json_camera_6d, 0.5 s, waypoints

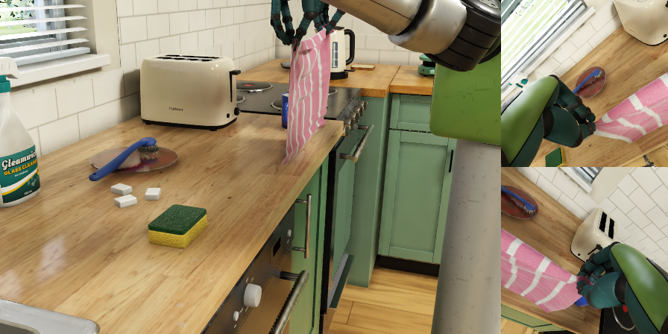R 184 -330 1284, -9 93 35, -93 -21 31, 0, tips 16 47 121, 21 61 125, 4 57 124, -13 56 121, -27 59 109. L 79 -259 1077, -8 93 35, 92 20 -32, 0, tips 15 -34 124, 21 -46 124, 4 -46 124, -13 -47 122, -28 -49 109. Camera 391, 1 -95 -32
{"right": {"position": [0.184, -0.330, 1.284], "rotation": [-0.366, 0.299, -0.881, -0.926, -0.213, 0.313], "gripper": 0.000, "thumb": [0.016, 0.047, 0.121], "index": [0.021, 0.061, 0.125], "middle": [0.004, 0.057, 0.124], "ring": [-0.013, 0.056, 0.121], "little": [-0.027, 0.059, 0.109]}, "left": {"position": [0.079, -0.259, 1.077], "rotation": [0.372, -0.296, 0.880, 0.925, 0.201, -0.324], "gripper": 0.000, "thumb": [0.015, -0.034, 0.124], "index": [0.021, -0.046, 0.124], "middle": [0.004, -0.046, 0.124], "ring": [-0.013, -0.047, 0.122], "little": [-0.028, -0.049, 0.109]}}

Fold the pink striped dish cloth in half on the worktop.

{"right": {"position": [0.242, -0.308, 1.257], "rotation": [-0.366, 0.296, -0.882, -0.914, 0.065, 0.401], "gripper": 0.000, "thumb": [0.017, 0.056, 0.117], "index": [0.021, 0.053, 0.122], "middle": [0.004, 0.056, 0.123], "ring": [-0.013, 0.056, 0.121], "little": [-0.027, 0.059, 0.109]}, "left": {"position": [0.137, -0.238, 1.050], "rotation": [0.372, -0.295, 0.880, 0.909, -0.079, -0.410], "gripper": 0.000, "thumb": [0.017, -0.055, 0.116], "index": [0.019, -0.035, 0.119], "middle": [0.005, -0.042, 0.122], "ring": [-0.013, -0.047, 0.122], "little": [-0.028, -0.049, 0.109]}}
